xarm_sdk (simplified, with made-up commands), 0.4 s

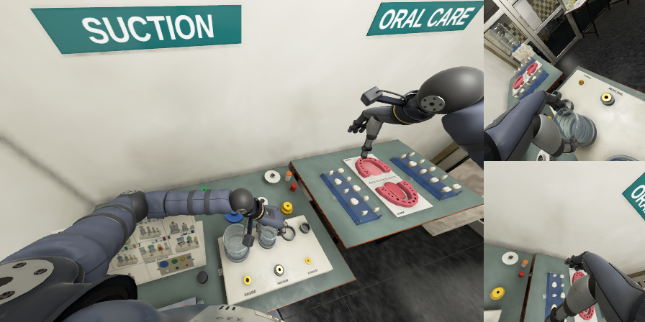R 564 -258 1228, 0 1 -100, 100 1 0, 96, tips 15 -12 123, 21 106 124, 4 106 125, -13 107 122, -28 104 102. L 363 -44 926, 0 0 -100, -19 98 0, 53, tips 16 -12 125, 24 -80 125, 6 -80 125, -10 -43 56, -22 -42 50. Base. Camera 129 15 1539, 67 13 -73, 19 -98 0
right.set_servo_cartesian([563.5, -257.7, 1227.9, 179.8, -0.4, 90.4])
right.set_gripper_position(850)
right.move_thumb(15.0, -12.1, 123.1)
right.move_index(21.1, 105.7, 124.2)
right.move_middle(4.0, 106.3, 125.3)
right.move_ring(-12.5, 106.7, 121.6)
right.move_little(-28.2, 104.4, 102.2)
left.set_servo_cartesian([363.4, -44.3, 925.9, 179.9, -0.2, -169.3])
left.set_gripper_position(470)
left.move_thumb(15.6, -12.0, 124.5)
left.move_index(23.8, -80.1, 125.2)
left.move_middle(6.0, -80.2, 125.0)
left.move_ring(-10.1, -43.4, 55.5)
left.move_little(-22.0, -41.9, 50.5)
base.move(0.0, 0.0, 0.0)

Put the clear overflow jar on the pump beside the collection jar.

right.move_thumb(14.9, -12.0, 123.1)
right.move_ring(-12.6, 106.7, 121.6)
left.set_servo_cartesian([363.3, -44.7, 916.4, 179.9, -0.1, -169.3])
left.set_gripper_position(342)
left.move_thumb(16.6, -30.4, 122.4)
left.move_index(22.8, -71.1, 124.3)
left.move_middle(6.0, -70.0, 123.1)
left.move_ring(-10.3, -43.6, 55.4)
left.move_little(-21.3, -41.1, 51.2)
